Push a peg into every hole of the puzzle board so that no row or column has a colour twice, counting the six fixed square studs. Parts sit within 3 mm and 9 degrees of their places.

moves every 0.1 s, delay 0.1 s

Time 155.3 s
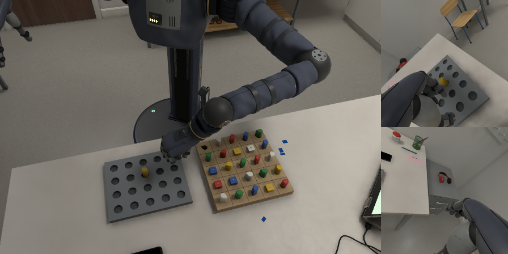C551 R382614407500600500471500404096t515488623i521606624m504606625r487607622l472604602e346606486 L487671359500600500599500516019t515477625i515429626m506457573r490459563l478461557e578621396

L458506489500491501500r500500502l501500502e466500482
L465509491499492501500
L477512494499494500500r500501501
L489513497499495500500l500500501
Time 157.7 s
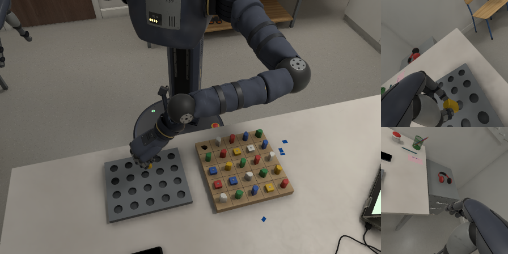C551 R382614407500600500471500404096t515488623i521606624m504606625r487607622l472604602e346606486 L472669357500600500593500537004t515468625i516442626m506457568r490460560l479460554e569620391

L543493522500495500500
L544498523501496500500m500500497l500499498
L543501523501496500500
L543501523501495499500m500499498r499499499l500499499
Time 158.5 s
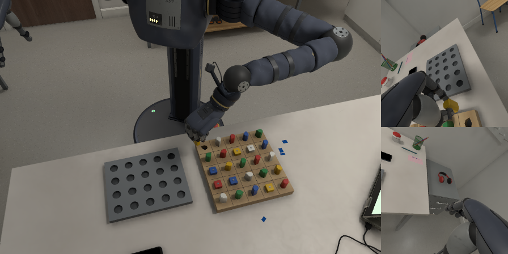C551 R382614407500600500471500404096t515488623i521606624m504606625r487607622l472604602e346606486 L511669377500600499586501551004t515468625i516442626m506455563r490458556l478458551e605614421

L513518507501496500500
L505517502
L500510500500499499500
hold
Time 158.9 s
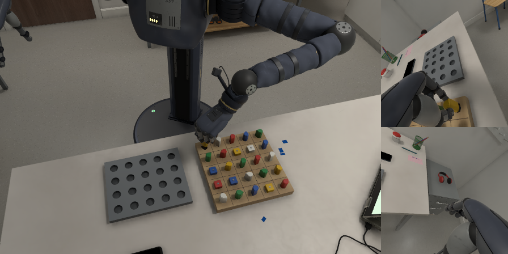C551 R382614407500600500471500404096t515488623i521606624m504606625r487607622l472604602e346606486 L514676379500600500584500554005t516468625i516442626m506455563r490457556l478458551e607614424

hold
hold
L500501500499499501500
L501503500498498502500
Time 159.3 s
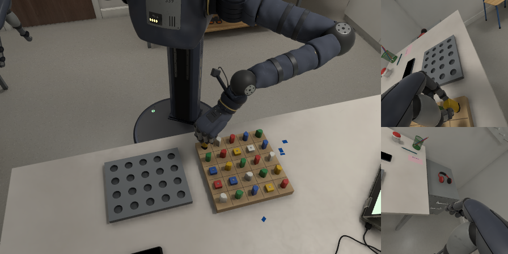C551 R382614407500600500471500404096t515488623i521606624m504606625r487607622l472604602e346606486 L514676379500600499583501555005t516468625i516442626m506455563r490457556l478458551e607614424

L501504500
L500505500
L500505500
L500505500
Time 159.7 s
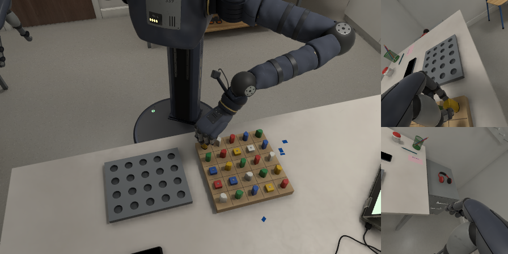C551 R382614407500600500471500404096t515488623i521606624m504606625r487607622l472604602e346606486 L514678379498600498583502556005t516468625i516442626m506455563r490457556l478458551e607615425

hold
hold
hold
L500503500
L500506500
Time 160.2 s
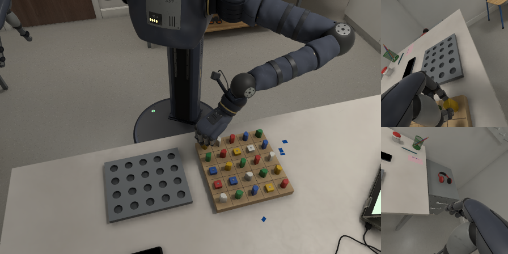C551 R382614407500600500471500404096t515488623i521606624m504606625r487607622l472604602e346606486 L514679379498600498583502556005t516468625i516442626m506455563r490457556l478458551e607615424

L500506500
L500505500
L500503500
hold
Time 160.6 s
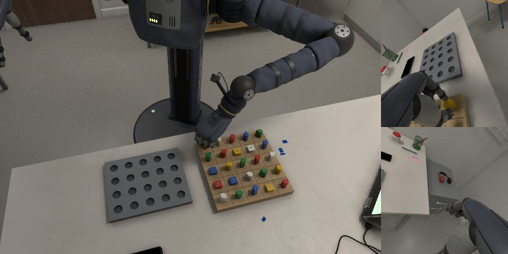C551 R382614407500600500471500404096t515488623i521606624m504606625r487607622l472604602e346606486 L514681379498600498583502556005t516468625i516442626m506455563r490457556l478458551e606616424

hold
Lt501492498i501508498
L500499500t500501500i500501500
Lt500502500i500499500
L500497500t500503500i500498500
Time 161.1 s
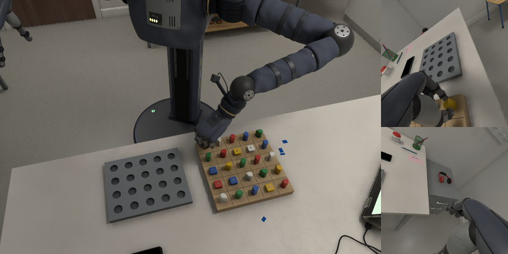C551 R382614407500600500471500404096t515488623i521606624m504606625r487607622l472604602e346606486 L514681379499600498583502556007t516470625i516441626m506455563r490457556l478458551e607616424

L500488500t500503500i500496500
L500479500t500506500i499490499m500500502r500501502l500501501
L500469501t500513500i499485499m500502506r500503503l500500503
L500461500t500509499m500501504r500502506l500501504
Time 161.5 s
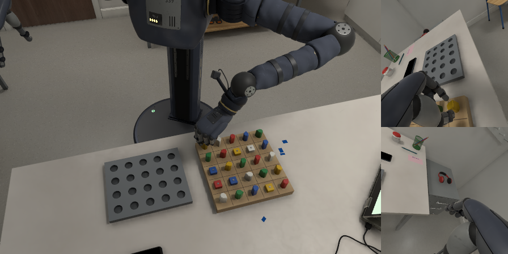C551 R382614407500600500471500404096t515488623i521606624m504606625r487607622l472604602e346606486 L514675379498600498583502556016t515475625i516434626m506455564r490458557l478459552e607613425

L500458500m500501507r500501504
L500460500500500500500t500501500m500500506l501502505
L500466501m500500506r500500502l501502503
L500472501r500500502l501501503
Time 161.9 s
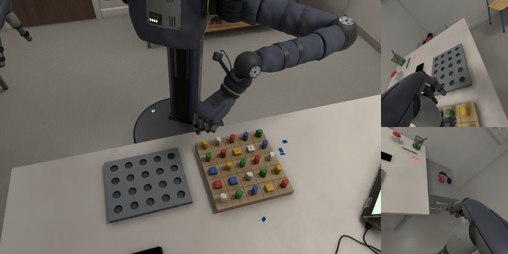C551 R382614407500600500471500404096t515488623i521606624m504606625r487607622l472604602e346606486 L514659379498600498583503556027t515482624i515424625m506456571r490460562l478460556e608611426

L500480500r500500502
L500486499r500500502
L500493500r500500502l500500501
Lr500500502
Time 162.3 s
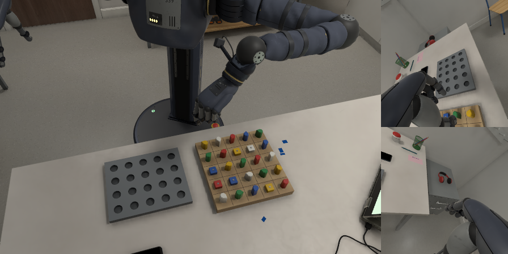C551 R382614407500600500471500404096t515488623i521606624m504606625r487607622l472604602e346606486 L514649379498600498583503556027t515483625i515424625m506456574r490460564l479461559e608609426

hold
hold
hold
L500500500
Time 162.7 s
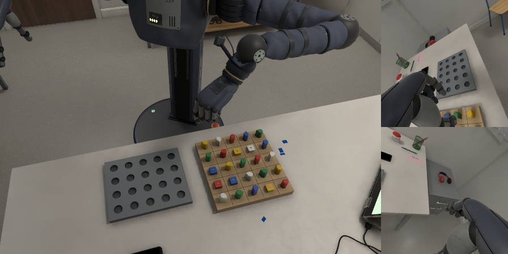C551 R382614407500600500471500404096t515488623i521606624m504606625r487607622l472604602e346606486 L514649379498600498583502556027t515483625i515424625m506456574r490460566l479461560e608609426

hold
hold
hold
hold
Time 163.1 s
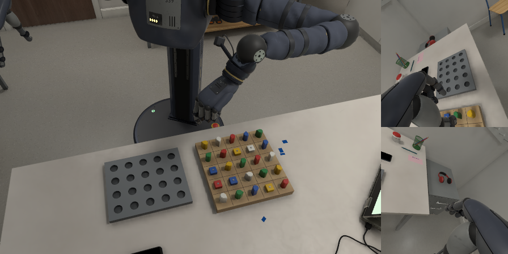C551 R382614407500600500471500404096t515488623i521606624m504606625r487607622l472604602e346606486 L514649379498600498583502556027t515483625i515424625m506456574r490460566l479461560e608609426

done
